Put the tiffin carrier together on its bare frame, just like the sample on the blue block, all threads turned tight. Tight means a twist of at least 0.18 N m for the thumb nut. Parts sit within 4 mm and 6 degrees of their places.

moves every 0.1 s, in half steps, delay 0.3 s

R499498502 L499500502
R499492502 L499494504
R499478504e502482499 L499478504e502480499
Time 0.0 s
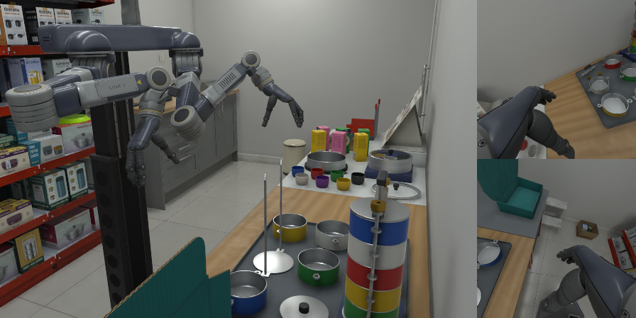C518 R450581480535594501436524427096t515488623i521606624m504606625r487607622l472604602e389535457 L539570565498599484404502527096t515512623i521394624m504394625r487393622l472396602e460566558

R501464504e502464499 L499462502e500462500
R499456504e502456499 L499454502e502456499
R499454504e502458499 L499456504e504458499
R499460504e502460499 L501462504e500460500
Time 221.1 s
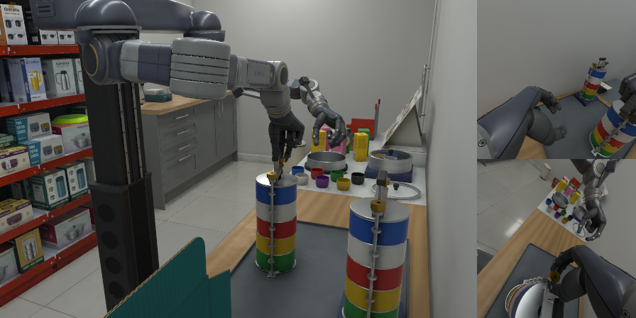C518 R529577489494599491558511581018t515531624i524563625m506564625r490543556l478542551e486513401 L566576524464570439419509558032t515477624i523430625m506430625r490459566l479461559e502537618

R498500499500596500500e544510548
R498502499500602500500
R497502497500600500500t501509498i499496499m499493498e550516569
R497500497498566501500t500503499i500499499m500497499
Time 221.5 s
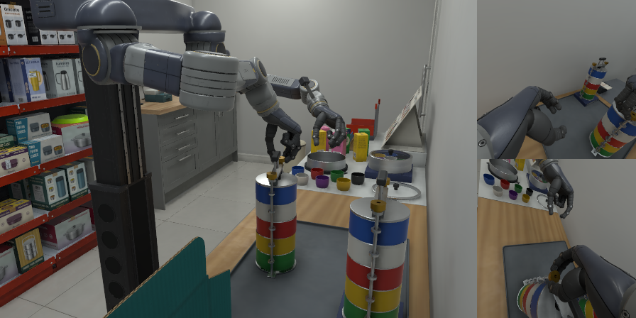C518 R528577489489599497596511527018t515531624i524563625m507564625r490543555l478542551e489518404 L566576524464570439419509558032t515477624i523430625m506430625r490459566l479461559e502537618

R495500497498524501500t500499500i500501500m500501500
Rt500498500i500502500m500502500
Rt500497500i500504500m500503500
Rt500497500m500503500
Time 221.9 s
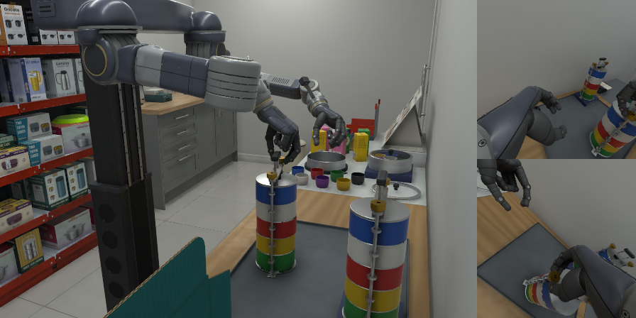C518 R529577489490599503595511469019t514530624i524563625m507564625r490543555l478542551e498521417 L566576525463570439419509558032t515477624i523430625m506430625r490459566l479461559e502537618

Ri500502500
hold
Rt500499500m500501500r500498502l500499501
R498498499i500501500r500499504l500499503
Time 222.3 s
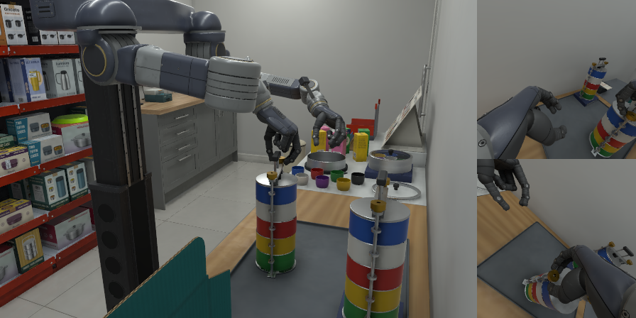C518 R528577488489599503594511469026t514527624i524567625m507568625r490543555l478542551e498521417 L566576524464570439419509558032t515477624i523430625m506430625r490459566l479461559e502537618

Rt500499500r500498507l501497504
Rt501499500l501499506
Rr500499503l500500504
R498498499500496500500r500500502l500499503
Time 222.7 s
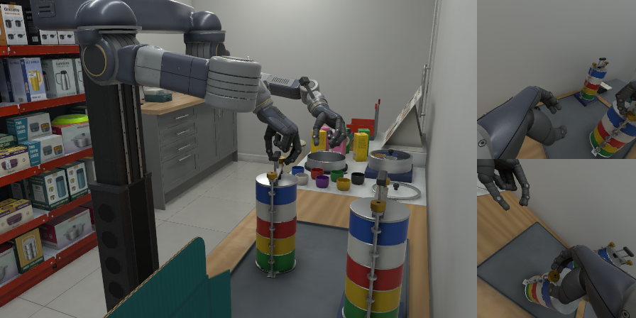C518 R529577489489599503594511469028t514526624i524568625m507569625r490542558l478541553e498521417 L566576524464570439419509558032t515477624i523430625m506430625r490459566l479461559e502537618

R500494500500460500500t500499500r500500502l500500502
R502488499500418500500e459482441
R499484498502400499500r500500502l501500501e449478435
R496484501502398499500e457468448
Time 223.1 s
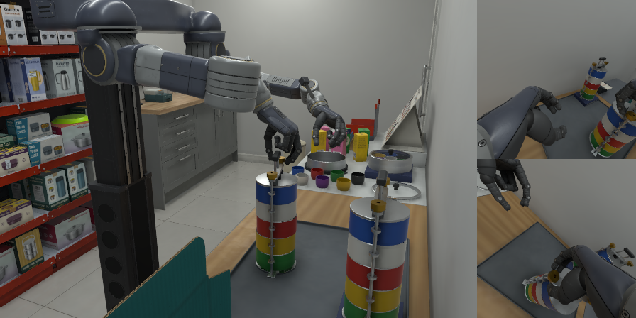C518 R529577489489599503596511475029t515525624i524569625m507569625r490541563l478539558e498521417 L566576524464570439419509558032t515477624i523430625m506430625r490459566l479461559e502537618

R497488503502404499500e468470465
R499494504502412499500r500499501
R501498504502416499500
R499498502500416500500
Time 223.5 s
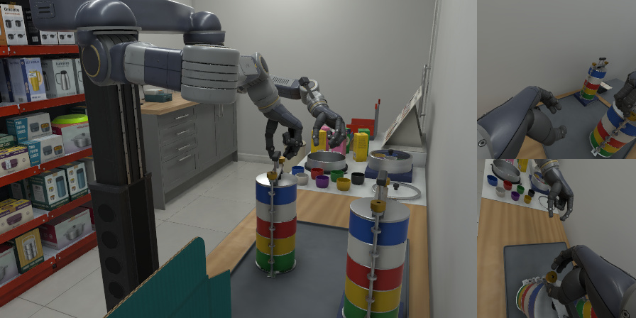C518 R529574489489599495592512538030t515524624i524569625m507569625r490541565l479539559e489516405 L566576524464570439419509558032t515477624i523430625m506430625r490459566l479461559e502537618

R498498501500414500500
R496500499502410499500
R496500499502404499500e527524532
R495500497500398500500
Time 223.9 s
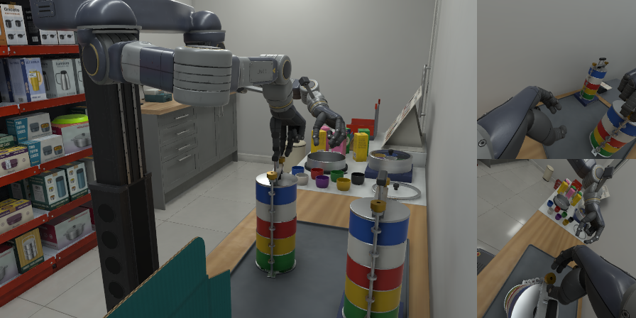C518 R529573489494599489549512586030t515524624i524569625m507569625r490540566l479539559e487516402 L566576524464570439419509558032t515477624i523430625m506430625r490459566l479461559e502537618

R495498495500394500500e543506552
R495504495500394500500
R495512495499394498500e547486566
R495514495499394498500e543478567
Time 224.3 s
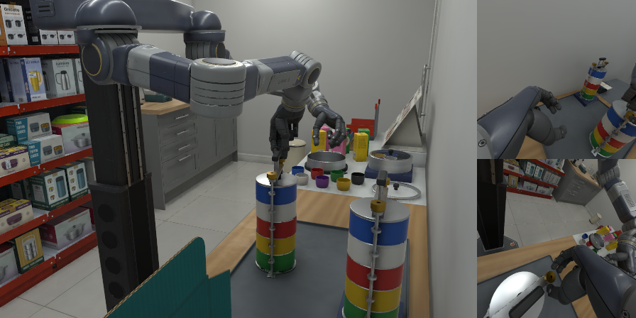C518 R529574489503599489469512595030t515524624i524569625m507569625r490540566l479539559e492522409 L566576524464570439419509558032t515477624i523430625m506430625r490459566l479461559e502537618

R496512495500396500500t500501500m500498500e537484569
R495508497500426500500t500504500i500497500m500495500e524494549
R498502499500470500500e510496522
Rt500504500m500495500
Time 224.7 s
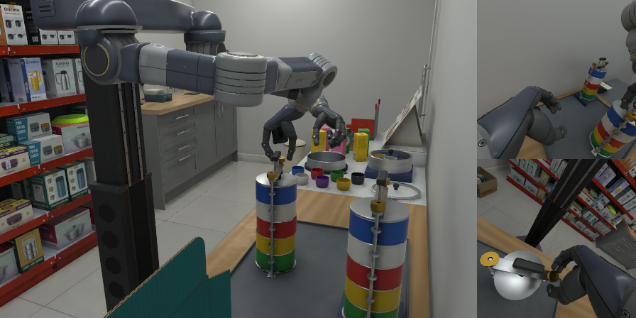C518 R529576489510599495410512543030t515524624i524569625m507569625r490540566l479539559e502519422 L566576524464570439419509558032t515477624i523430625m506430625r490459566l479461559e502537618

Rt500503501i500497501m500499500
Rt500503500i500497500
R498500499t500501500i500501500m500498499
Rt501509497i499497499m499493498r500501498l500501499
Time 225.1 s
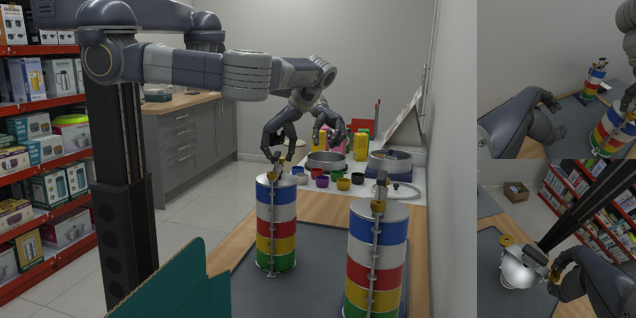C518 R529577489511599497403511521022t515528624i524566625m507565626r490540566l479539559e505518429 L566576524464570439419509558032t515477624i523430625m506430625r490459566l479461559e502537618

Rt501511496i499496498m499492497r500500497l500500497
Rt500507498i499497499m500494498l501500497
Rt500508498i500497499m500493498r500500497l501500497
R498498499499532498500r500500497l501501497
R498498499499576498500t500509497e474512449
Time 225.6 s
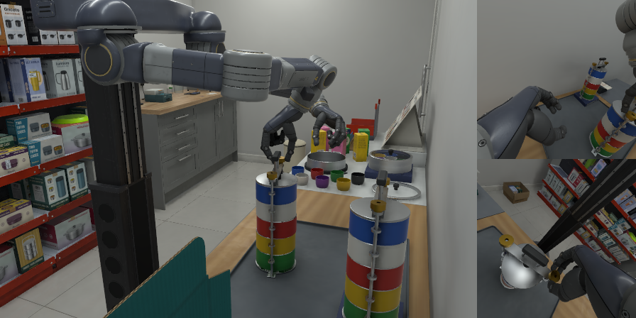C518 R529577489511599497403511521019t516531624i523564625m506564625r490540564l479539557e505518429 L566576524464570439419509558032t515477624i523430625m506430625r490459566l479461559e502537618

R498500499502600499500i499497499m500493497r500500497l500500498
R498500499502606499500t501511497i499496499m500492497l500500498e456514431
R500498500500608500500t501512497m499491497r500501497l500500498e455504435
R500498500500608500500t501514496i499494499m499490496l500501498e452496436
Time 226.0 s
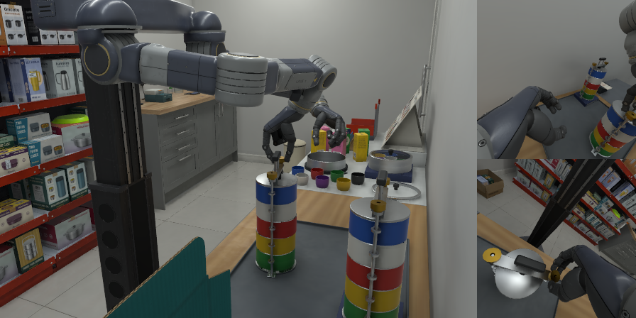C518 R529577489509599493417512555019t515531624i524564625m506565626r490540561l479540554e502520424 L566576524464570439419509558032t515477624i523430625m506430625r490459566l479461559e502537618

R500500500499604498500i499495499
R498498499499600498500t501513496r499501498e463472456
R498498499501594498500t501510497i500497499m500493497l500501499
R498500499502588499500t500507498i500498499m500493498r499501499
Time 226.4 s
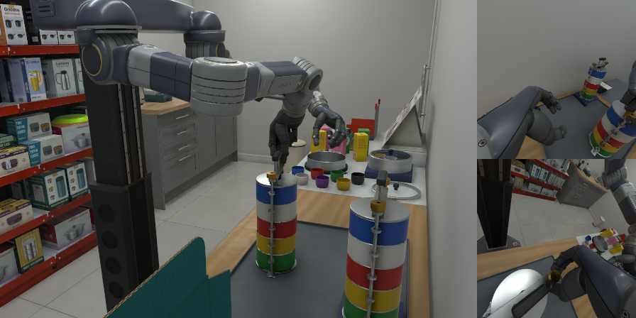C518 R529577488501599488484512598018t515531624i523564625m506564625r491541558l479540552e492521409 L566576524464570439419509558032t515477624i523430625m506430625r490459566l479461559e502537618

R498500499500584500500t501509497i500497499r500502499e491494490
R497498497500584500500t501511497m500492497e498520501
R497500497500584500500t501510497i499497499
R498500499500588500500t501511497i499496499m500491497
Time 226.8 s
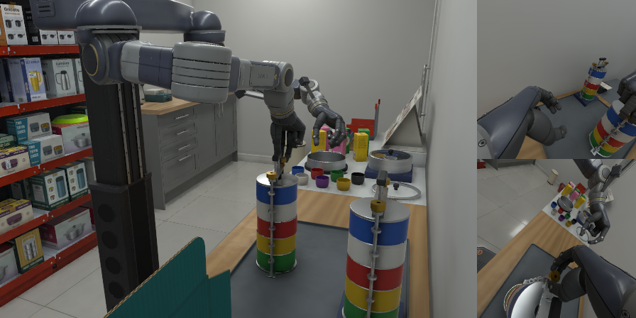C518 R529577489494599490551512585019t515531624i524564625m506564625r490542556l478541551e486515401 L566576524464570439419509558032t515477624i523430625m506430625r490459566l479461559e502537618

R498500499500596500500t501510497m499492497
R497500497500602500500t501512497m499491497e546516554
R497500497500606500500
R497500497500590500500t500507498i499497499m500494498e545512565
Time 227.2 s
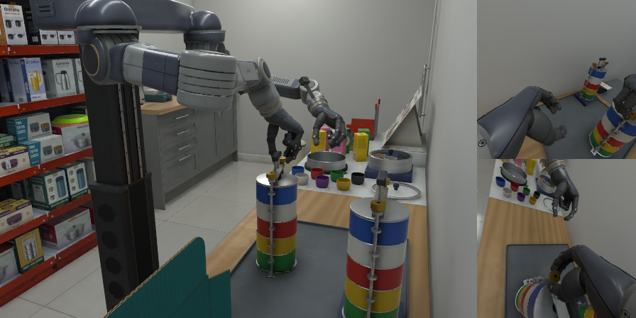C518 R529577489489599496593512535018t515531624i524564625m507564625r490543556l478541551e488518404 L566576524464570439419509558032t515477624i523430625m506430625r490459566l479461559e502537618

R495500497498548501500t500501500i500499500m500499500
R495498497498514501500t500499500i500501500m500501500
Rt500498500i500503500m500503500
Rt500497500i500504500m500503500
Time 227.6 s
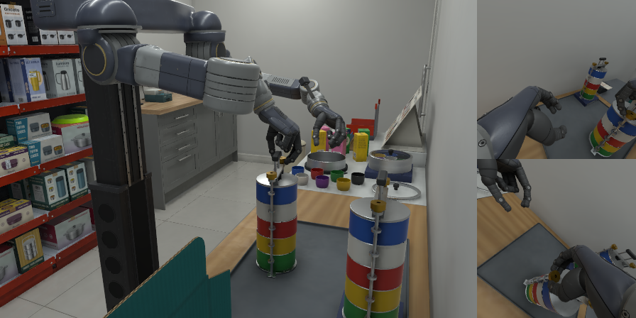C518 R529577489490599504594511468019t515531624i523564625m506564625r490543556l478541551e498522416 L566576524463570439419509558032t515477624i523430625m506430625r490459566l479461559e502537618

hold
Rm500502500
R498500501t500499500m500502500r500499501l500499501
Rt500498500r500499502l501497503
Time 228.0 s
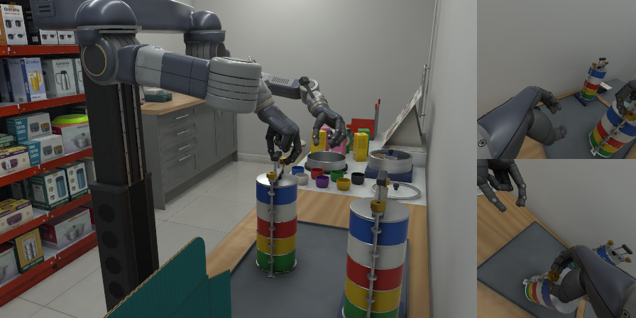C518 R529577488489599504593511466025t515528624i524567625m506567626r490543556l478541551e499522418 L566576524464570439419509558032t515477624i523430625m506430625r490459566l479461559e502537618

Rr500498506l500498505
Rt500498500r500499504
Ri500501501r500497504l500500503
Rr500499505l500501503
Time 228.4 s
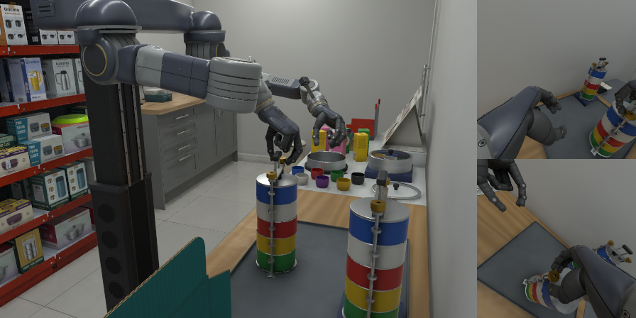C518 R529577489489599504593511466028t515526624i524568625m506569626r490542557l479539552e499522418 L566576524464570439419509558032t515477624i523430625m506430625r490459566l479461559e502537618

R498496499500484500500l500501503
R500492500500442500500l501500502
R500488500500408500500l501500501e455480435
R500484500502398499500r500500501l501500501e452474436
